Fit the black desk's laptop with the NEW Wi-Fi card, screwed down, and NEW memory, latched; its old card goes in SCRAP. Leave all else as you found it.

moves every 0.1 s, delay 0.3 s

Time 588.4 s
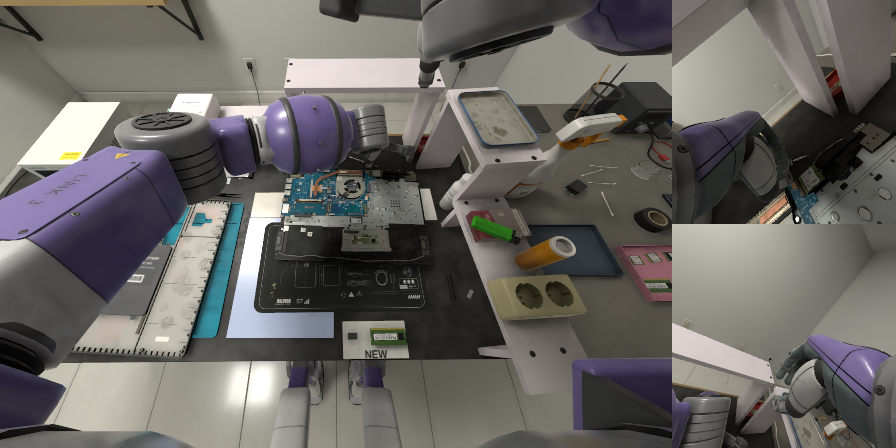C563 R527543331516591538534458584024t515528624i524567625m506566625r490540566e585498290 L520619361501600503480503402000t518460606i520448608m507456565r490458557e447555303 E500563

L500505500
hold
hold
L500501500
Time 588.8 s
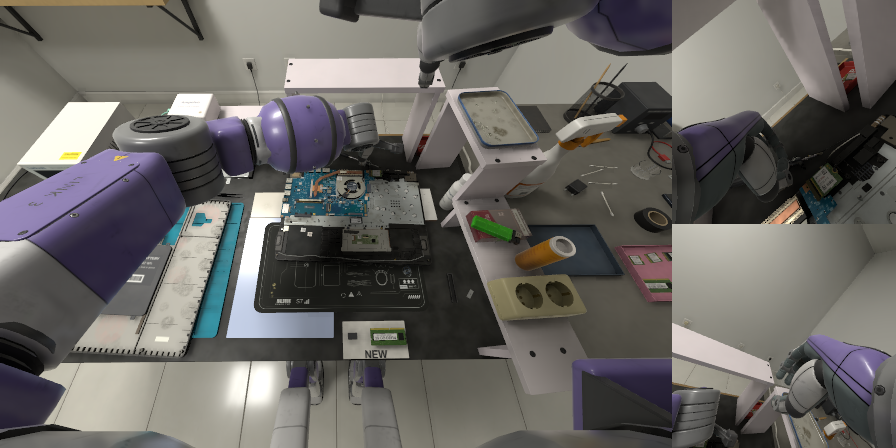C563 R527543331516591538534458584024t515528624i524567625m506566625r490540566e585498290 L516622365501600503479503402000t518460606i520448608m507456565r490458557e446556303 E500563

hold
hold
hold
Lt500498499i500502499
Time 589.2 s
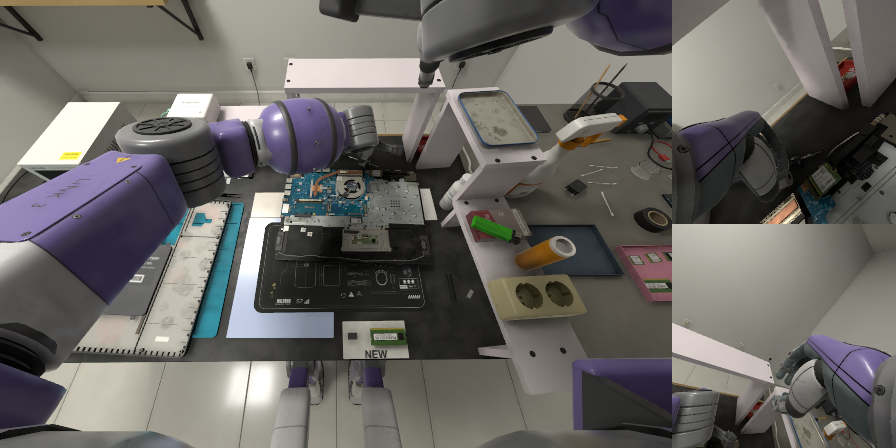C563 R527543331516591538534458584024t515528624i524567625m506566625r490540566e585498290 L516622365501600503479503402000t518460606i520448608m507456565r490458557e446556303 E500563

Lt501500500i500501500
Lt500501500i500499500
Lt500502500i500498500
Lt499507500i499492500m500501504r500501503
Lt500507500i499491500m500500506r500501505
